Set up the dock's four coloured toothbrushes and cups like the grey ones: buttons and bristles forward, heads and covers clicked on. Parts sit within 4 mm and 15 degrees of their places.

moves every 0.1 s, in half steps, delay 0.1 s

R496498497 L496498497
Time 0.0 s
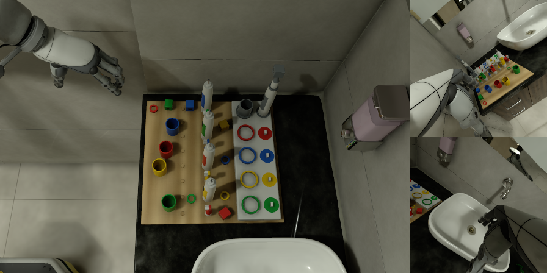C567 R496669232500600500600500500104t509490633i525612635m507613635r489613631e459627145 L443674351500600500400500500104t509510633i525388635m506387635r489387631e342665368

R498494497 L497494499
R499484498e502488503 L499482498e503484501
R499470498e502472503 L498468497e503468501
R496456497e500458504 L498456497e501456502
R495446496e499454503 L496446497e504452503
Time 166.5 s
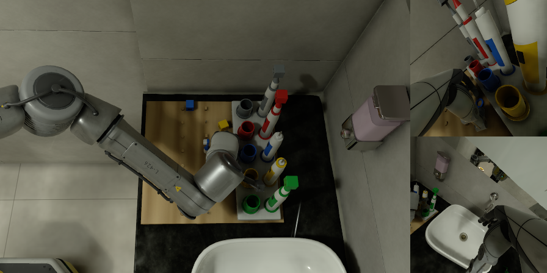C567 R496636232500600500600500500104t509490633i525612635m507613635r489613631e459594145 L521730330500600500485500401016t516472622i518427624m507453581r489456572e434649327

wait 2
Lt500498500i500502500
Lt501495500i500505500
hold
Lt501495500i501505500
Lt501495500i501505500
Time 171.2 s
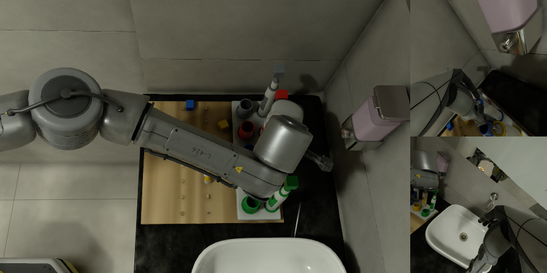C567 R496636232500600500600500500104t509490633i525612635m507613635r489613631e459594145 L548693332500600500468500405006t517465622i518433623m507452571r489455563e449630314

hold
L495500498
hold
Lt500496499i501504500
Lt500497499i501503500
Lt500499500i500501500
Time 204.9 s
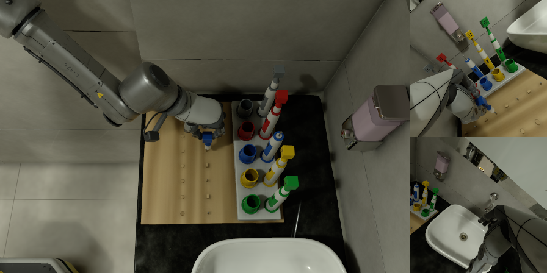C567 R496636232500600500600500500104t509490633i525612635m507613635r489613631e459594145 L508706338508600500400508498006t516465634i517434635m507452568r489453560e402618363

L516472496t505463483
L531452494t505463483
L546434492t505463483
L557420491501500502500t505463483e549454477
L563412490t505463483e552450471
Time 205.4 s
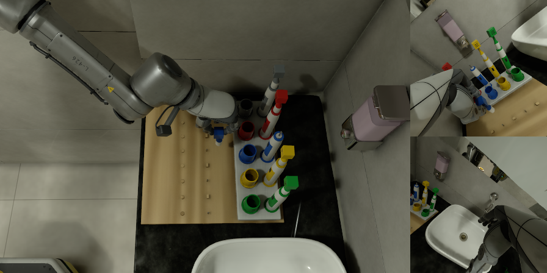C567 R496636232500600500600500500104t509490633i525612635m507613635r489613631e459594145 L515696337508600500400508498006t516465634i517434635m507452568r489453560e406613361

L567408488501500502500t505463483e555452467
L568408490t505463483
L570414490t505463483
L574422493501500502500t505463483
L571438492t505463483
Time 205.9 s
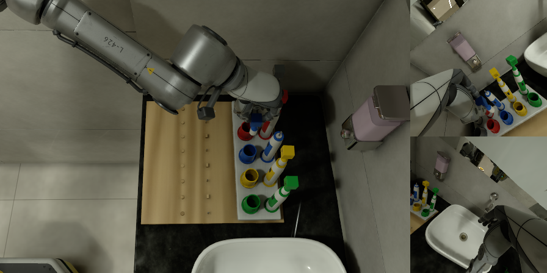C567 R496636232500600500600500500104t509490633i525612635m507613635r489613631e459594145 L534674335506600500400506499006t516465634i517434635m507452568r489453560e419602354

L562454488t505463483
L544478489t505463483
L523500492t505463483
L507512496t505463483
L499506498t505463483
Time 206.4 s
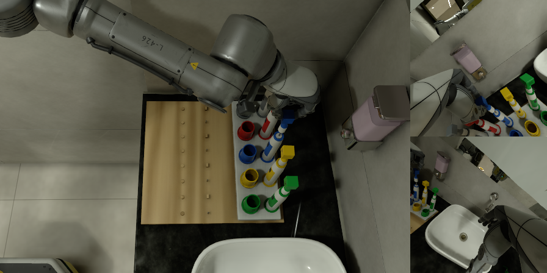C567 R497636231500600500600500500104t509490633i525612635m507613635r489613631e459594145 L546667333505600500400505499006t516465634i517434635m507452568r489453560e430601344

Lt505463483
Lt505463483
Lt505463483
Lt505463483
Lt505463483
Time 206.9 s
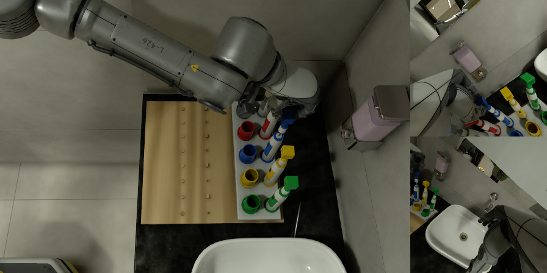C567 R496636231500600500600500500104t509490633i525612635m507613635r489613631e459594145 L547668333506600500400506499006t516465634i517434635m507452568r489453560e431602344

L496500497t505463483
L497504495t505463483
L497508495500498500500t505463483
L496508497t505463483
L496508497t505463483
L496506497t505463483
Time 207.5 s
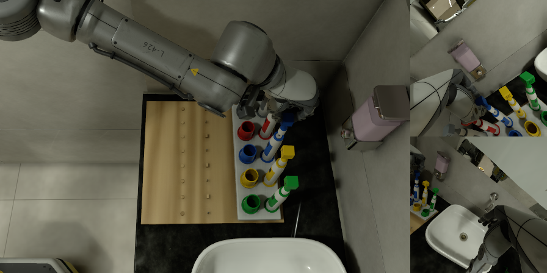C567 R496636232500600500600500500104t509490633i525612635m507613635r489613631e459594145 L547670333505600500400505498006t516465634i517434635m507452568r489453560e431603344

L496504497t505463483
Lt505463483
Lt505463483
Lt505463483
Lt505463483
L496502497t505463483
L496510497t505463483
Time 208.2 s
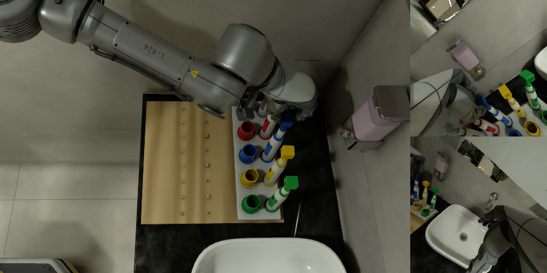C567 R496636232500600500600500500104t509490633i525612635m507613635r489613631e459594145 L547671333506600500400506498006t516465634i517434635m507452568r489453560e431603344

L496516497t505463483
L496522497t505463483
L496522497t505463483e514508488
L496522497t505463483e509512491
L495526496t505463483e509514491
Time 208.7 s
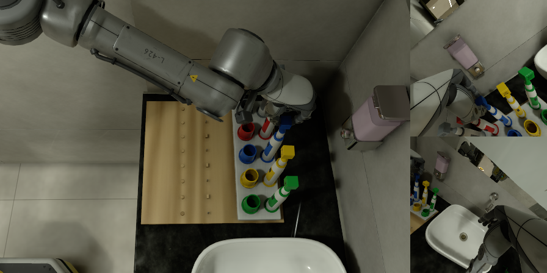C567 R496636231500600500600500500104t509490633i525612635m507613635r489613631e459594145 L546674333506600500400506498006t516465633i517434635m507452568r489453560e432604343

L496532497t505463483e507518492
L499528498t505463483
Lt504464483
L496522497t504464483
L496514497t504464483
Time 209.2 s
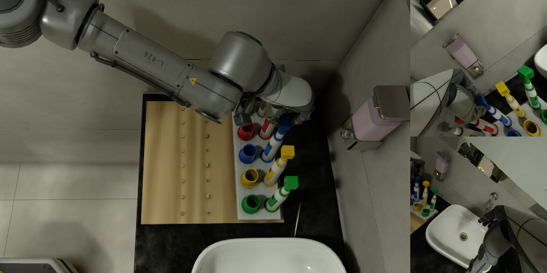C567 R496636231500600500600500500104t509490633i525612635m507613635r489613631e459595145 L546675333507600500400507498006t516465633i517433635m507452568r489453560e432605343

L496506497t504464483
L496502497t504464483
L496500497t504464483
Lt504464483
Lt504463483
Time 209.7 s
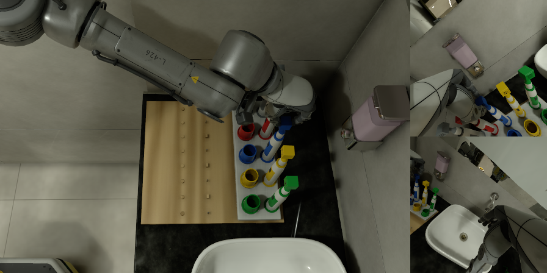C567 R497636232500600500600500500104t509490633i525612635m507613635r489613631e459595145 L547675333506600500400506498006t516465633i517434635m507452568r489453560e432605343

Lt504463483
Lt504463483
Lt502480493i503519493
Lt500500499i500501500
Lt500501500i500499500
hold
Lt500499500i500499500
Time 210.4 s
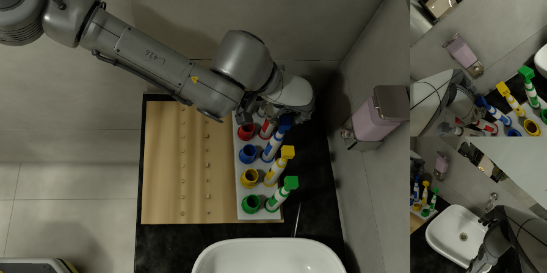C567 R496636232500600500600500500104t509490633i525612635m507613635r489613631e459595145 L547675333506600500400506498010t516468634i516432635m507452568r489453560e432605343

Lt500500499
Lt499504500i500496500m500500501
Lt499507500i500494500m500500502r500502505
Lt499506501i500494500m500501507r500503507
Lt500502500i500498500r500503507
